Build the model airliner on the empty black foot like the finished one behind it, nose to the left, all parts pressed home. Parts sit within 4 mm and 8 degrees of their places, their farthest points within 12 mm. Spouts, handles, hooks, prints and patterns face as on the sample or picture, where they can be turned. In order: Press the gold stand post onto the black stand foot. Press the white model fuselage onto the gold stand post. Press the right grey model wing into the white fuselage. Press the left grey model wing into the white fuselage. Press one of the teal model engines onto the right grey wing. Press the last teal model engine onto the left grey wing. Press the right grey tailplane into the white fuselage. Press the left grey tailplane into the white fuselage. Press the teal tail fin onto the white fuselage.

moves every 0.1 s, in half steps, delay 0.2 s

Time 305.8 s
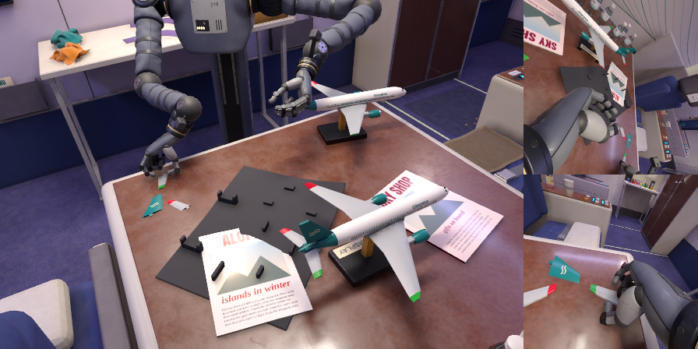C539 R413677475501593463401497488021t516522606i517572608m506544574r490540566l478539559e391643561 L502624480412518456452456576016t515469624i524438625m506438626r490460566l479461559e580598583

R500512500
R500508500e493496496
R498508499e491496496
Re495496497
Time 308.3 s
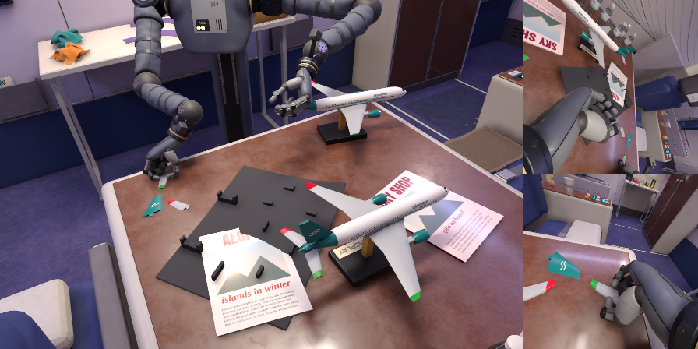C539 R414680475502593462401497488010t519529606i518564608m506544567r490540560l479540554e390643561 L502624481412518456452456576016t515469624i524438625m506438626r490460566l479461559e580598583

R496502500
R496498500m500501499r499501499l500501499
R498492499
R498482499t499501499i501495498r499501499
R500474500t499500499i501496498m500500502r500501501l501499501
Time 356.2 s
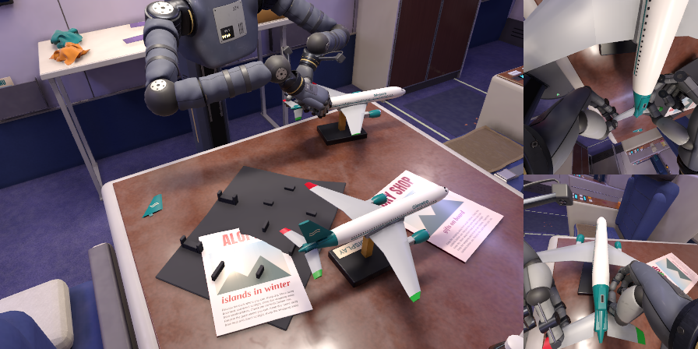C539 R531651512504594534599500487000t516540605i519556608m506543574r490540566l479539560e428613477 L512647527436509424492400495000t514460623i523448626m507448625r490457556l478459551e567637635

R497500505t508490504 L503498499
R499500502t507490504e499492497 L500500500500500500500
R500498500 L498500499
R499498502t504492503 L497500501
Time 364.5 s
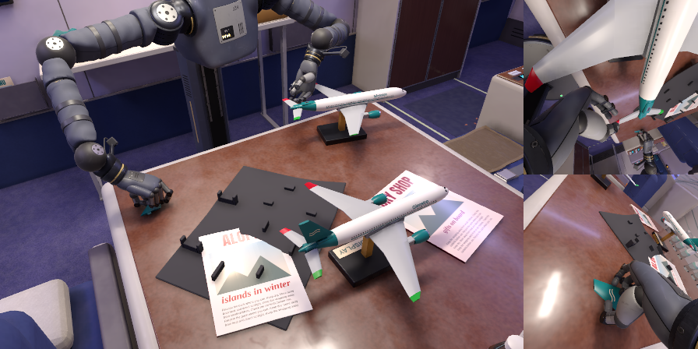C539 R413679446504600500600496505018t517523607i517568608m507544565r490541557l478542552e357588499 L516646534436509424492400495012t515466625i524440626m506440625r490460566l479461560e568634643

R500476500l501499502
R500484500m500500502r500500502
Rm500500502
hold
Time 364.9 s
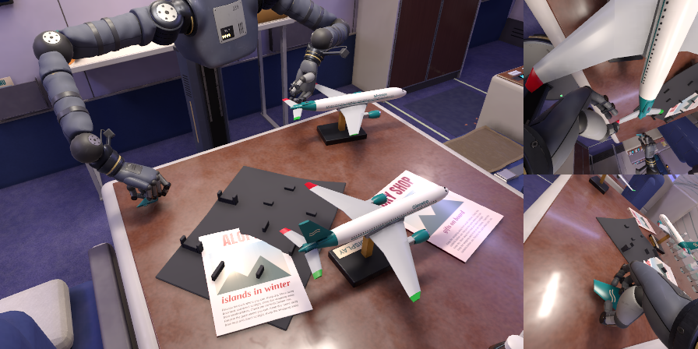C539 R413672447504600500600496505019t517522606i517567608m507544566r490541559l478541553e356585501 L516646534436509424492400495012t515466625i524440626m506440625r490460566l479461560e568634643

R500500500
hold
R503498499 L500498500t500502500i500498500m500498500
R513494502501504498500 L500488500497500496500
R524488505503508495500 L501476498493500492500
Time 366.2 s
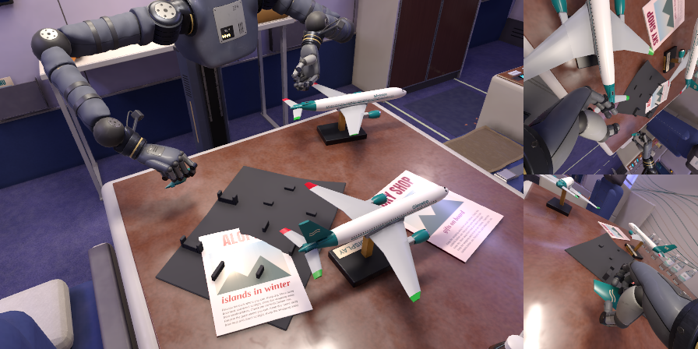C539 R438660452528596505594474478019t517522606i517567607m507544568r490541560l479541554e354584503 L519628524438509422464409518016t514468625i524438626m506438625r490460566l479461560e571630634

R583462521511526474500 L519474420476500472500
R583462521510526476500 L520474419476500472500
R584460519510528476500 L520474419474500471500
R583462521510528476500 L520476419474500471500e488494447
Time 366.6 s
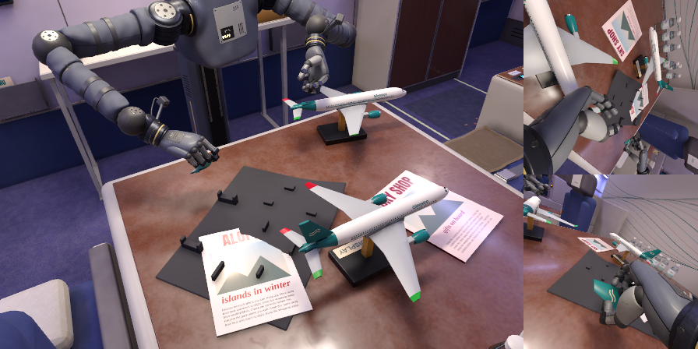C539 R457651457546589505581460457019t517522606i517567607m507544568r490541560l479541554e354585503 L523622506438508422446423535016t515468625i524438626m506438625r490460566l479461560e570630621

R583460521508528475500 L519476420476500472500
R584458519508526475500 L519476422476500472500
R575464515508526475500 L514478427479500474500
R565470512510528476500 L507484432484500479500
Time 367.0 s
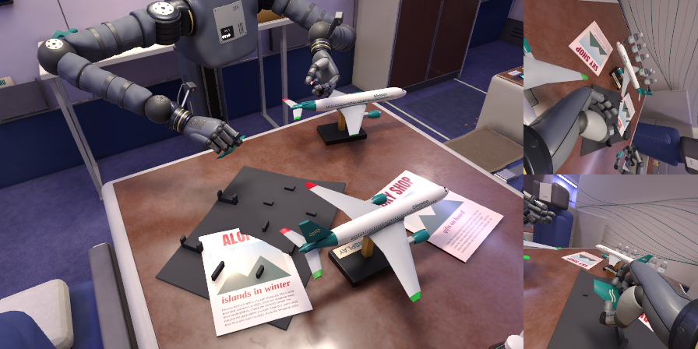C539 R475643461562579500562451439019t517522606i517567607m507544568r490541560l479541554e358590499 L528616489439507421432444548016t515468625i524438626m506438625r490460566l479461560e568629609

R554472509510528476500 L498490445488500488500
R547474505508528475500 L491496460492500494500e483498467
R544476502508528475500 L488498474e489496477
R542478501510528476500 L491500487
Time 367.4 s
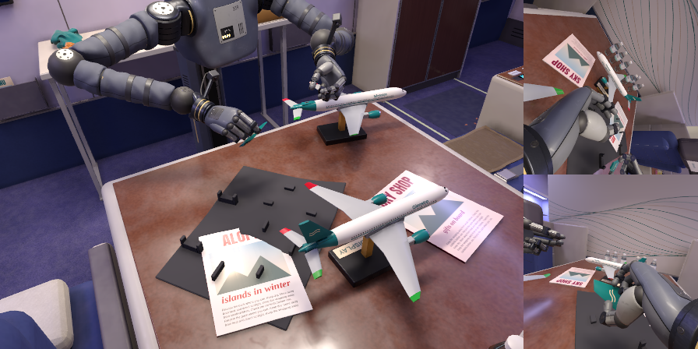C539 R489636463574567492539447425019t517522606i517567607m507544568r490541560l479541554e366594491 L528613476439506421426459553016t515468625i524438626m506438625r490460566l479461560e564628599

R541478503510528476500e552538472 L496502496
R541478503510528476500e557546475
R542478501510528476500
R542478501508528475500
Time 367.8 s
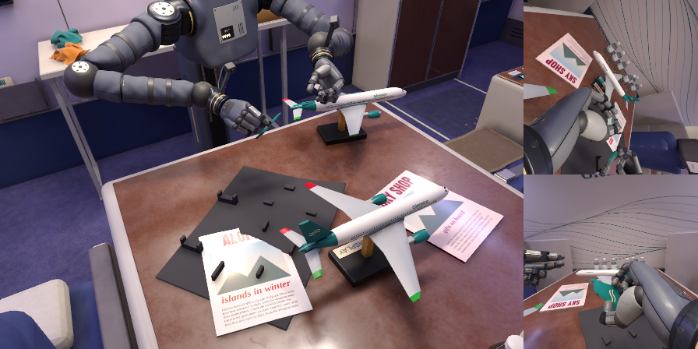C539 R498630463582554480513448415019t517522606i517567607m507544568r490541560l479541554e376600485 L527613473440506421426460554016t515468625i524438626m506438625r490460566l479461560e562627596

R542478501508528475500 L500500500
R543478503510528476500
R543476503510528476500
R544478502510528476500
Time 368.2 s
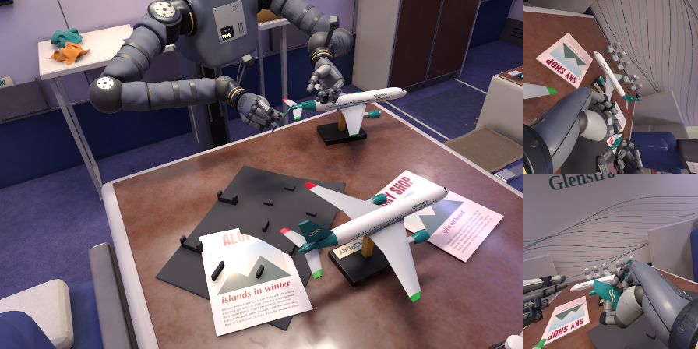C539 R507625463585540466486455412019t517522606i517567607m507544568r490541560l479541554e391610480 L527613473440506420426460553016t515468625i524438626m506438625r490460566l479461560e562627596

R542480501509526478500
R537480503507522481500
R526484502505516485500
R515490501503512490500
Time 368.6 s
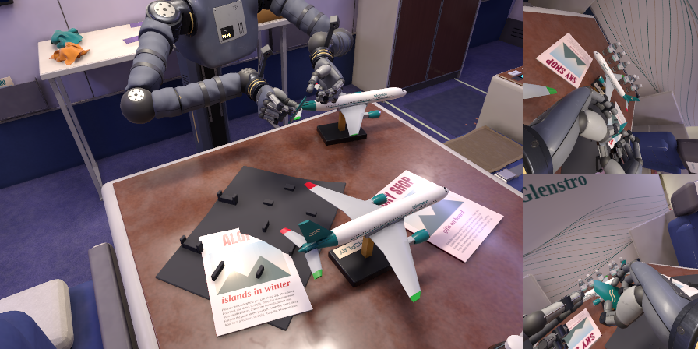C539 R516620463583529452463466414019t517522606i517567607m507544568r490541560l479541554e410619479 L527613473440506420426460553016t515468625i524438626m506438625r490460566l479461560e562627596

R506496501
hold
hold
L497500496
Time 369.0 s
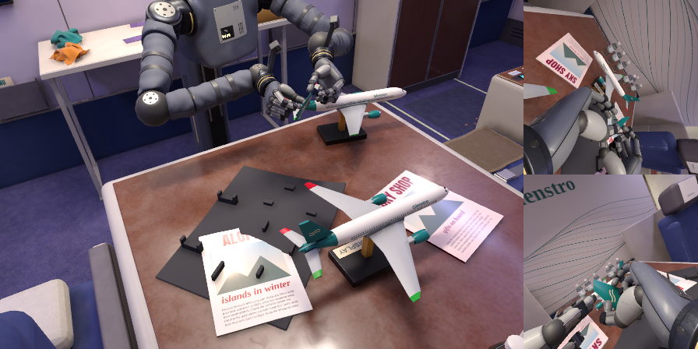C539 R519618463581525447455470416019t517522606i517567607m507544568r490541560l479541554e419622480 L527613473440506421426460554016t515468625i524438626m506438625r490460566l479461560e562627596

L493502492502498501500
L488502488
R500500500 L486502484501498503500
L487502482
L487502482
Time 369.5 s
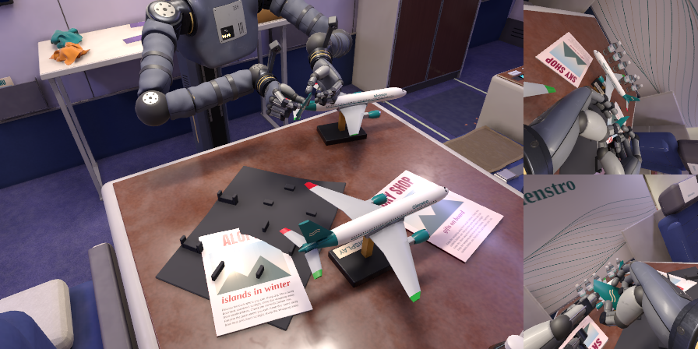C539 R519618463581525447455469416019t517522606i517567607m507544568r490541560l479541554e419622480 L526613471440506420425459553016t515468625i524438626m506438625r490460566l479461560e561628594

L489500486
L491500491
L496500496
hold
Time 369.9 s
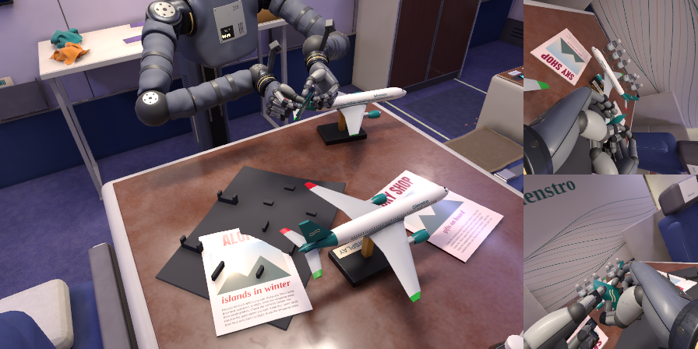C539 R519618463581525447455469416019t517522606i517567607m507544568r490541560l479541554e419622480 L523614467441506420426458552016t515468625i524438626m506438625r490460566l479461560e558628590

L500500500
hold
Lt500494500i500505500m500504500
Lt500493500i500506500m500505500
Lt500493500i500506500m500505500
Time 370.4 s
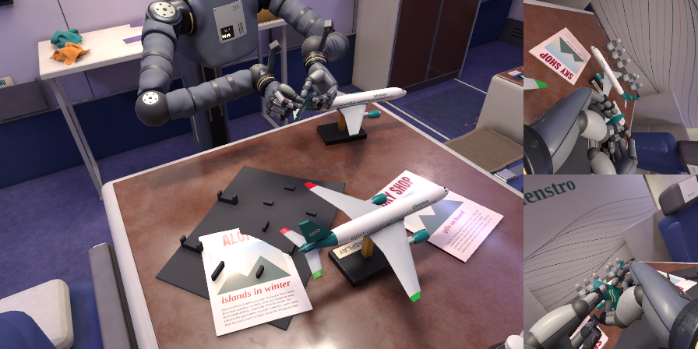C539 R519618463581525447455469416019t517522606i517567607m507544568r490541560l479541554e419622480 L522614467441506420426458552015t515468625i524438626m506438625r490460566l479461560e557628589

Lt500494500i500507500m500505500
Lt500495500i500506500m500505500
Lt500498499i500502499m500505500
Lt501493498i499505498m500502499
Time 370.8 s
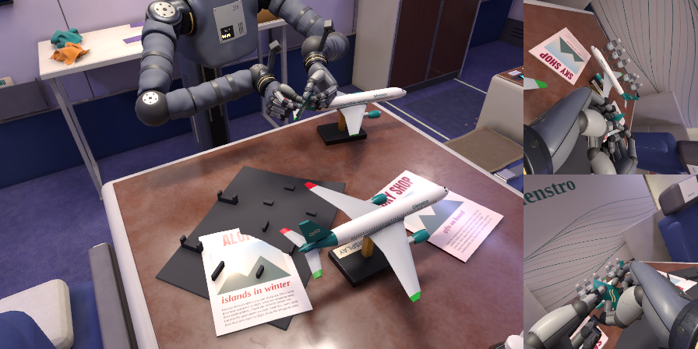C539 R519618463581525447455469416019t517522606i517567607m507544568r490541560l479541554e419622480 L522614467441506420426458552002t515461625i524445627m506444626r490460566l479461560e557628589

Lt502485495i498508497m499504497r500500498l500499498
Lt503478491i497511496m499507495r500500497l501500497
Lt503477490i497512495m499509495l501500497
Lr500500497l501500497
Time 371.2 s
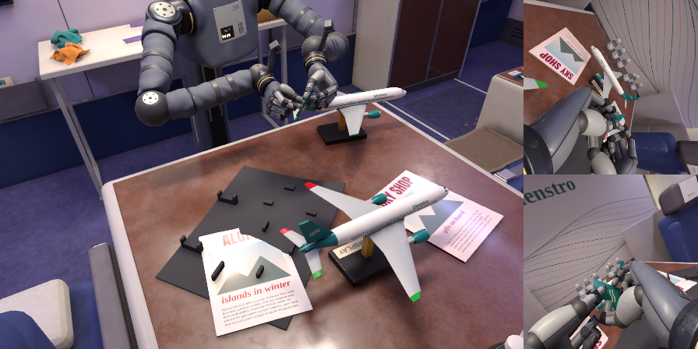C539 R519618463581525447455469416019t517522606i517567607m507544568r490541560l479541554e419622480 L522614467441506420426458552000t515461625i524446626m506445625r490460565l479461559e557628589

Ri500499500 Li497512495r500500497
Lr500500497l500500498
Rt500499500i500501500 Lr500500497l500500498
Rt500498500i500502500
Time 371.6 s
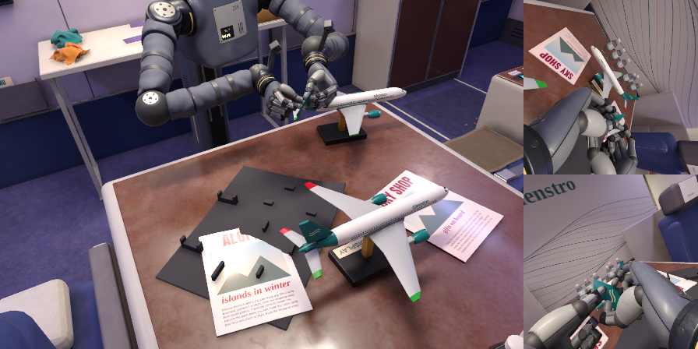C539 R519618463581525447455469416019t517522606i517567608m507544568r490541560l479541554e419622480 L522614467441506420426458552000t515460625i524446626m506446625r490460561l479461555e557628589

Rt498496500i499504500 Lr500499497l500499498
Rt499495500i499505500
Ri499507500m500500503r500500502l500500502
Rt500499500m500499504r500500503l500500503 Lt503479491r499499498l500499499
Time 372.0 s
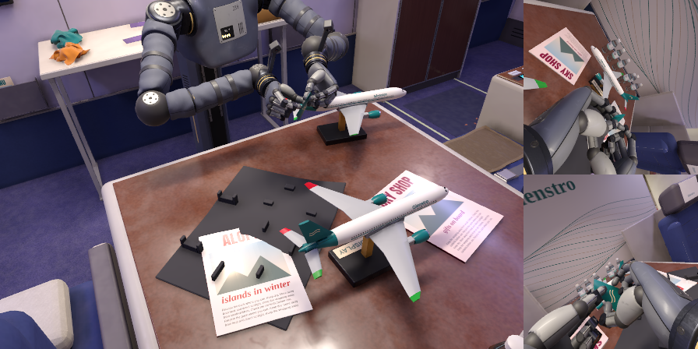C539 R519618463581525447455469416023t516519606i517570608m507544568r490541560l479541554e419622480 L522614467441506420426458552000t514460625i524446626m506445625r491459558l479460553e557628589

Rm500499505r500501503
Rm500500503r500500502
Rr500500502l500500502e498510504 Lr500498499l500499499
Rm500500501
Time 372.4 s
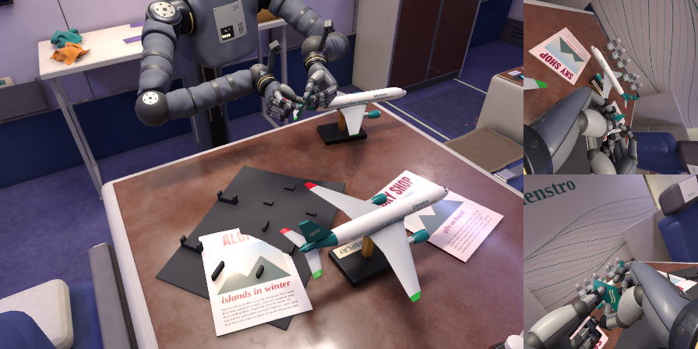C539 R519618463581525447455469416028t516517607i516576608m506543573r490542563l478541557e419622480 L522614467441506420426458552000t514460624i524446626m506445625r490458556l478459552e557628589

R496498503r500500502e497514505
R493496505r500499501l500499501e496514507
R487496509r500499501e489516508
R479494514r500499501e484518510
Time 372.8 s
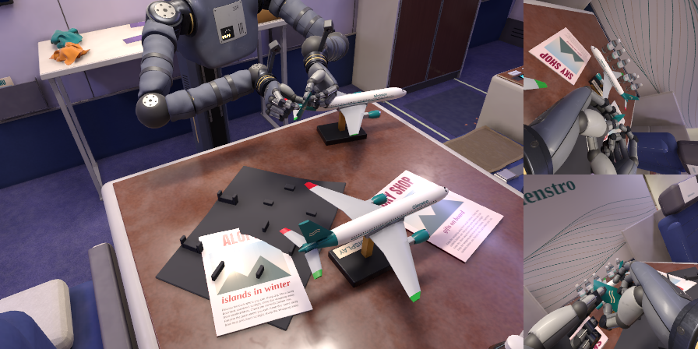C539 R519618463581525447455470416028t516517607i516576608m506543574r490541565l478540559e418624481 L522614467441506420426458552000t514460624i524446626m506445625r490457556l478458551e557628589

R472492520l501499500e480524513
R469490522e477526515
R468490520e477524515
R475492514e482514509
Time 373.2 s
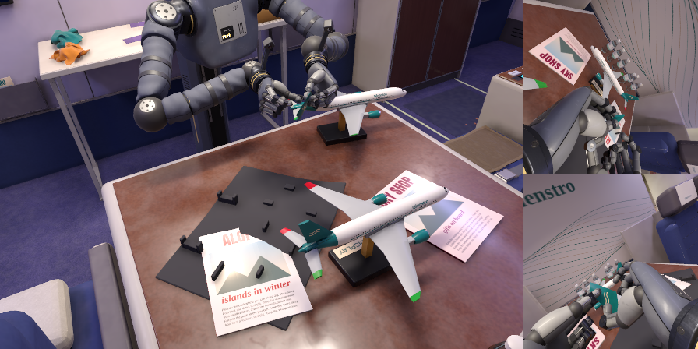C539 R514617467581525447455470416028t516517607i516576608m506543574r490540566l478539559e415628483 L522614467441506420426458552000t514460624i524446626m506445625r490457556l478458551e557628589

R484496510
R493498505
hold
hold
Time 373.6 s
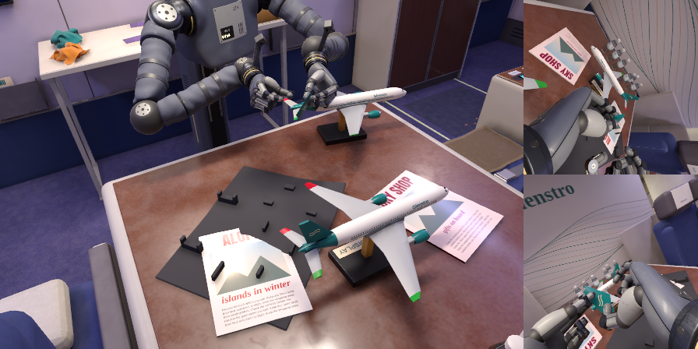C539 R509615470581525447455470416028t516517607i516576608m506543574r490540566l479539559e411631485 L522614467441506420426458552000t514460624i524446626m506445625r490457556l478458551e557628589

L501500507502504496500
L499502515502508492500
L501502525500512487500
L500504536501518480500
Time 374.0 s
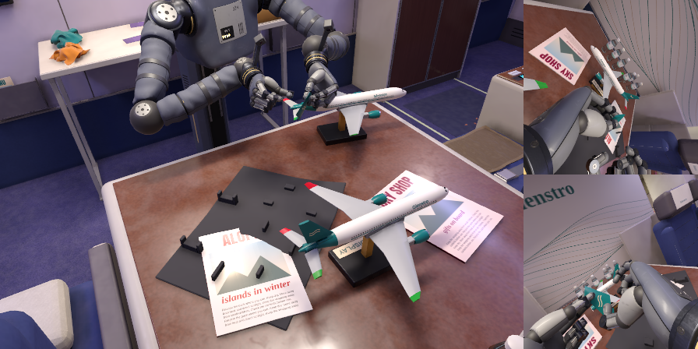C539 R509615470581525447455470416028t516517607i516576608m506543574r490540566l479539559e411631485 L522614468439507421426459553000t514460624i524446626m506445625r490457556l478458551e558628590

L501504543503522477500e545460536
L501506547503522475500e546454538
R501502503498498504500 L500506549504524473500
R500508504496496509500 L498506548504524473500
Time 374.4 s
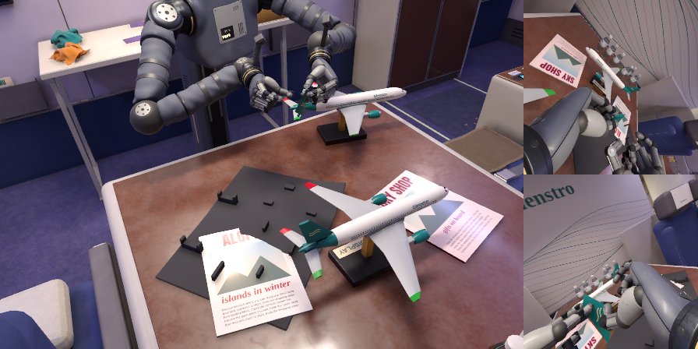C539 R509615470581525447455469416028t516517607i516576608m506543574r490540566l479539559e411631485 L522615476431518430428469562000t514460624i524446626m506445625r490457556l478458551e565623596

R500516504490492515500 L497504547504524473500
R502520505488488521500 L497504547503526475500
R501524507485486526500 L498504548503526475500
R502528510484486528500 L498506548503524472500
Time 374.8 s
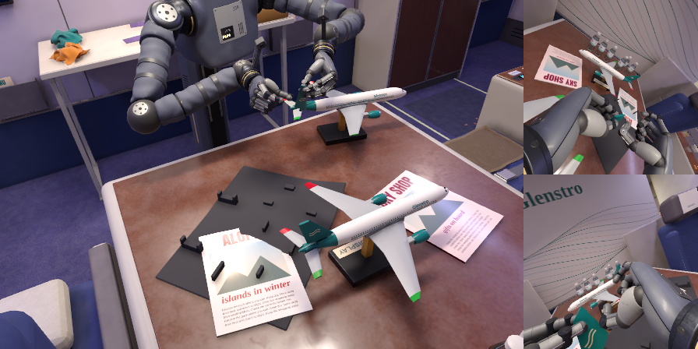C539 R509618470581529449461462416028t516517607i516576608m506543574r490540566l479539559e409630484 L521617487425534443435481574000t514460624i524446626m506445625r490457556l478458551e572613604

R502530510483484530500 L497506547503524472500
R503528508483484530500 L497506547504524473500t502479491
R503528508483484530500 L495506547504524473500e515456528
R505530509483484530500 L495506547504524473500
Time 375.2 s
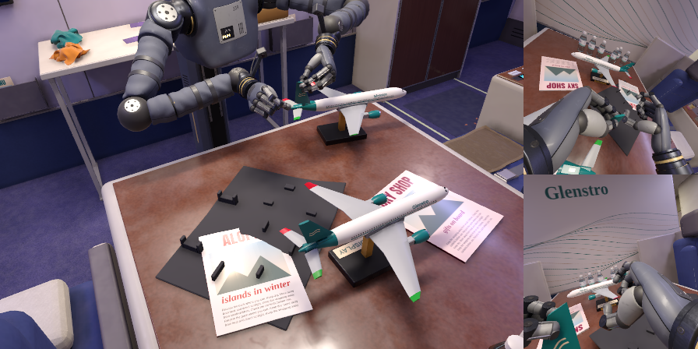C539 R510624472579540454480445419028t516517607i516576608m506543574r490540566l479539559e404627484 L520619498425550457446491584000t514460624i524446626m506445625r490457556l478458551e577604611

R504528511481484529500 L497506547503526475500
R504528511481484529500e486478493 L495506547503524475500
R505530509483484530500 L496508540503520477500
R503530508483484530500 L497512534503518481500
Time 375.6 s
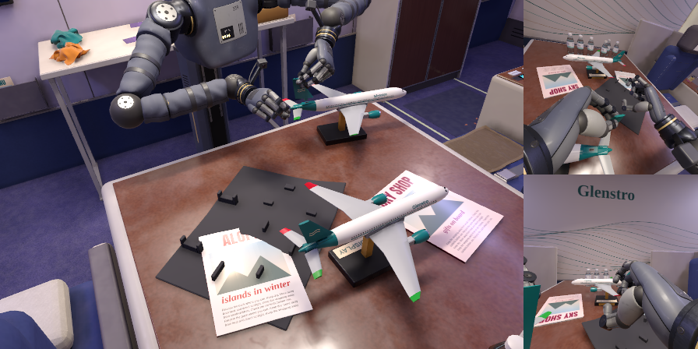C539 R510631475575550457503433426028t516517607i516576608m506543574r490540566l479539559e400624483 L520621508429565472461497592000t514460624i524447626m506445625r490457556l478458551e580597616

R502530510483484530500 L498516521502512487500
R504528511483484530500 L498516513502508492500
R506528510483484530500 L499512506
R505530509483486530500 L501508503
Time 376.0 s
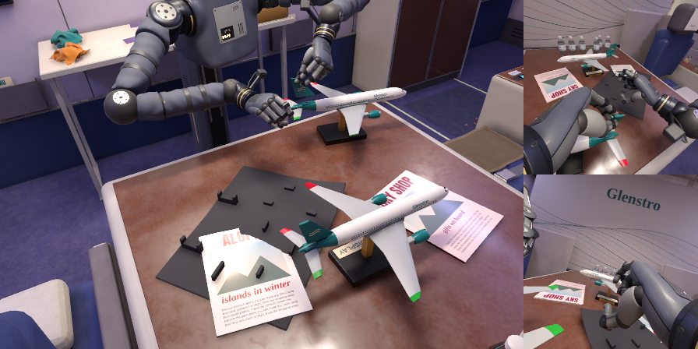C539 R511638477567561458526427437028t516517607i516576608m506543574r490540566l479539559e397620482 L519624515436574481471500596000t514460624i524447626m506445625r490457556l478458551e580594619

R505528509484486528500 L500504500
R503524508486486524500
R501516507489490517500
R502512505494494513500
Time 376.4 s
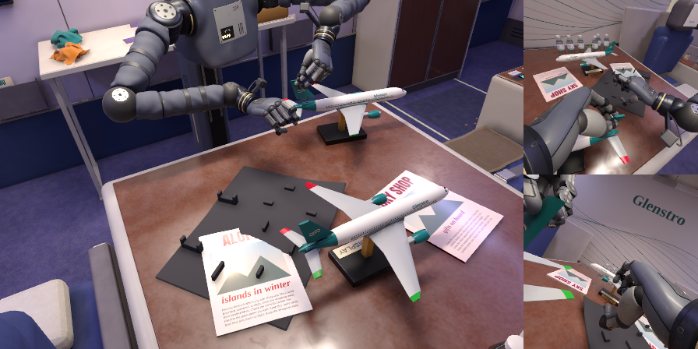C539 R512644479559568456548427450028t516517607i516576608m506543574r490540566l479539559e397618481 L519626515436575482472500596000t514460624i524447626m506445625r490457556l478458551e580595620

L500500500
hold
R500500500500500500500
hold
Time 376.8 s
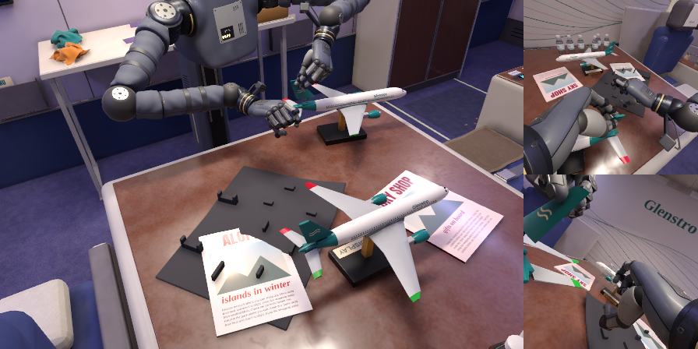C539 R512646479555571456555429455028t516517607i516576608m506543574r490540566l479539559e398617480 L519626515436575482472500596000t514460624i524447626m506445625r490457556l478458551e580595620

hold
L498502499500498500500
L497504501
L497506501498498499500
L497506501
L497506501
L500504500
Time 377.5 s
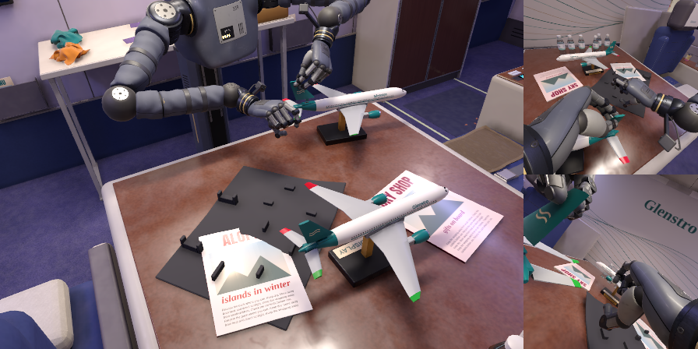C539 R512646479555571456555429455028t516517607i516576608m506543574r490540566l479539559e398617480 L519627515436575481471500596000t514460624i524447626m506445625r490457556l478458551e580595620

L500506500
L500508500
L502508501500500504500
L506506501498500508500
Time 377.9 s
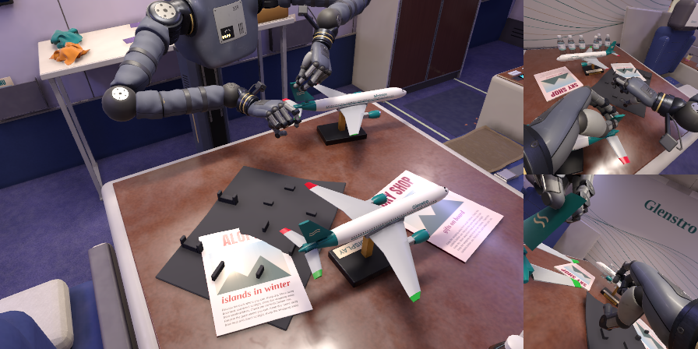C539 R512646479555571456555429455028t516517607i516576608m506543574r490540566l479539559e398617480 L519628515437575480471501596000t514460624i524447626m506445625r490457556l478458551e580596620

L506504501498498508500
L504504502499500506500
L502502501
hold
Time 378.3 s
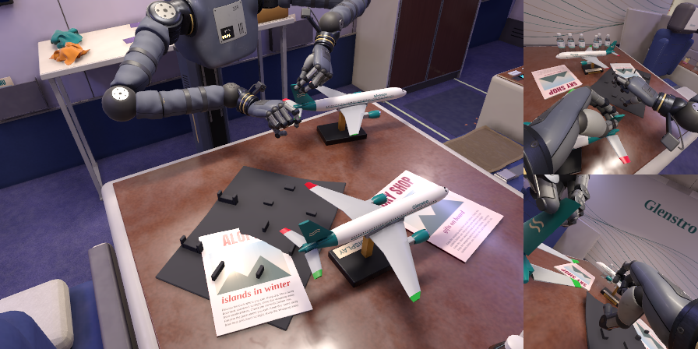C539 R512646479555571456555429455028t516517607i516576608m506543574r490540566l479539559e398617480 L519629515434572479470500595000t514460624i524447626m506445625r490457556l478458551e580598621

hold
L500504500t504470486i496517492m499514492
L500506500501500498500t505465482i495520490m499516490
R500500500 L502510501500500496500m500517490
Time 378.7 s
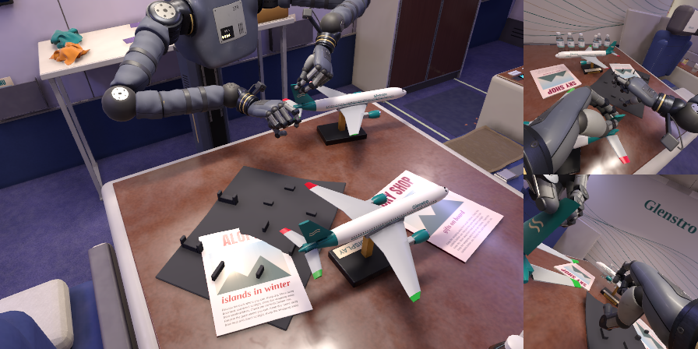C539 R512646479555571456555429455028t516517607i516576608m506543574r490540566l479539559e398617480 L519629515433571479471500596000t514460624i524447626m506445625r490457556l478458551e580598621

L504512502501500494500t505464481
L505512503m499516491
L506512501502498496500
L506512501
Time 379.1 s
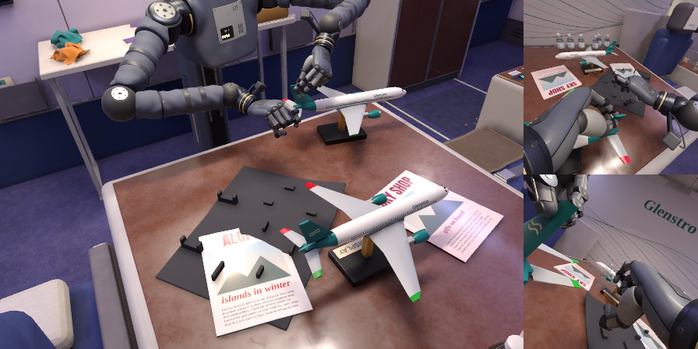C539 R511646479555571456555429455028t516517607i516576608m506543574r490540566l479539559e398617480 L519630515435573479471501596000t515460624i524447626m507446624r490457556l478458551e580598621

hold
L506512501503500499500
hold
hold
L508514502
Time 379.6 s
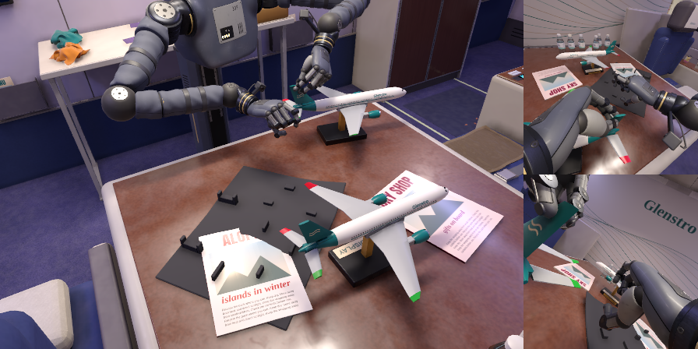C539 R511646479555571456555429455028t516517607i516576608m506543574r490540566l479539559e398617480 L519630515435573479471501596000t515460624i525447626m506446624r490457556l478458551e580598621

L511516501
hold
L511516501
L511516501
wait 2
L508512502
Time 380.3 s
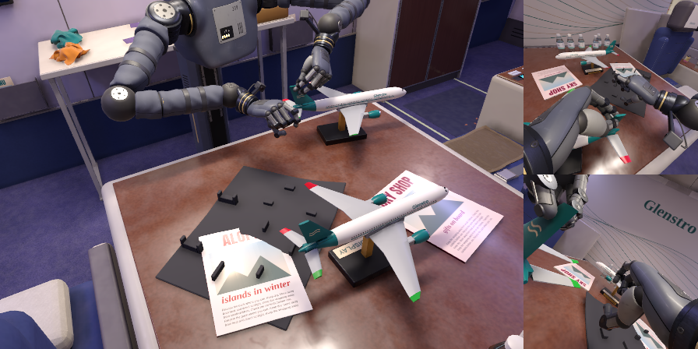C539 R511646479555571456555429455028t516517607i516576608m506543574r490540566l479539559e398617480 L519631515435573479471501596000t516459624i525447626m507446624r490457556l478458551e580598621

L504508500
L503504499500500500500
L500502500
hold
L500502500
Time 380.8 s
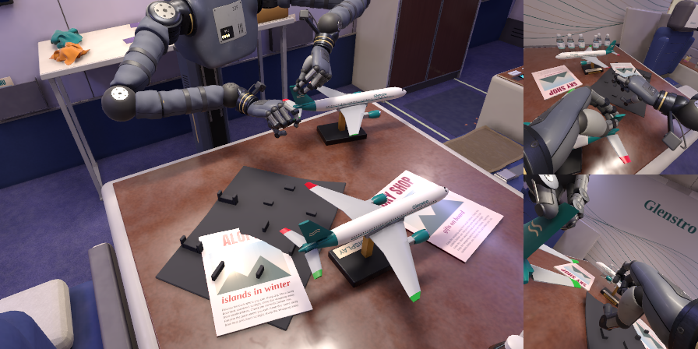C539 R512646479555571456555429455028t516517607i516576608m506543574r490540566l479539559e398617480 L519630515435573479471501596000t515460624i525447626m506446624r490457556l478458551e580598620

hold
hold
R491496496
R481492488
R470488480 L500500500
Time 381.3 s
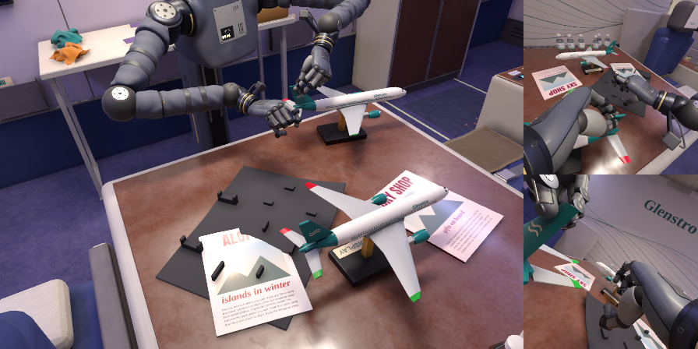C539 R512646479555571456555429455028t516517607i516576608m506543574r490540566l479539559e398617480 L519630515435573479471501596000t515460624i524447626m506446624r490457556l478458551e580598620

R462484477
R459482475 L502498496500498500500
R457482474 L503496495500496500500
R457484474 L505496489498492499500
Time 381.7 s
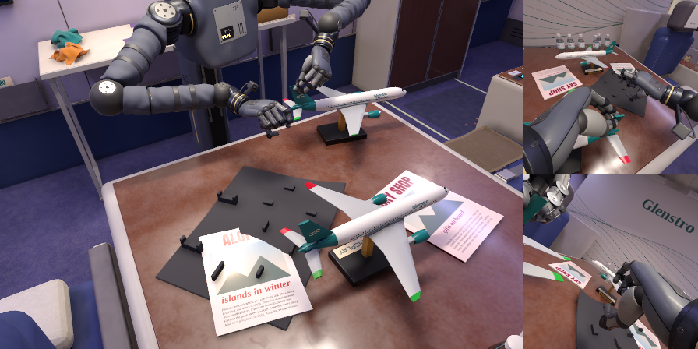C539 R505643475555571455555429455028t516517607i516576608m506543574r490540566l479539559e390613481 L519630515435573479471501596000t515460624i524447626m506446624r490457556l478458551e580598620

R460484473 L508496484498490499500e499496493
R466486479 L509498482499490502500e498496490
R476490486 L512500481499490502500
R490496493 L512500484500490500500
